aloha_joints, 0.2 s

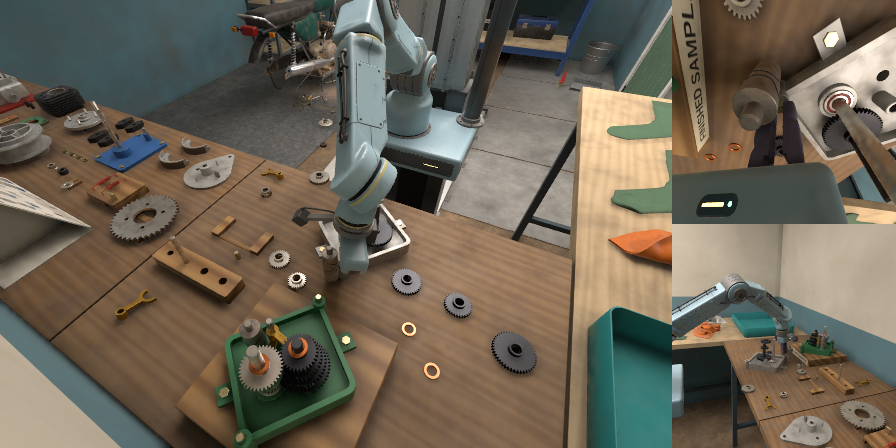R joints 3 53 27 76 -53 69 -107, 678 98 58, 5 -13 -99, -85 -52 2, 9. Torso joints 522. Base. Camera 1006 273 538, -60 -35 -72, -48 88 -3
[0.050, 0.921, 0.463, 1.325, -0.925, 1.197, -1.868, 0.12, 0.522, 0.000, 0.000, 0.000]

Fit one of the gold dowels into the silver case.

[0.049, 0.927, 0.463, 1.325, -0.924, 1.193, -1.867, 0.00, 0.522, 0.000, 0.000, 0.000]
